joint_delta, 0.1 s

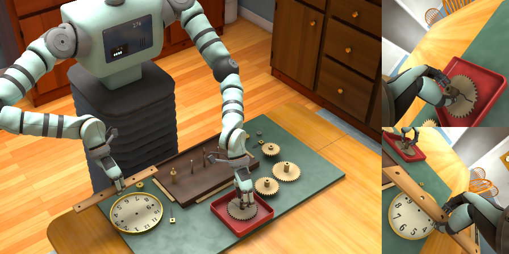R joints 43 76 -65 129 47 -72 100, 413 -266 136, 0 0 -100, 100 0 0, 27, tips 13 19 104, 18 59 105, 4 59 105. L joints 61 15 -55 47 47 -55 54, 639 54 63, 0 0 -100, -98 18 0, 29, tips 12 -18 105, 20 -60 105, 6 -60 105. Torso joints 287. Base. Camera 1453 -682 1264, -64 43 -63, 58 81 -3

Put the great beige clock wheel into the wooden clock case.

R500500500500500500500485t502519495i499488497m500494498 L501509505522506479508499t500500500i500500500m500500500 B500500500
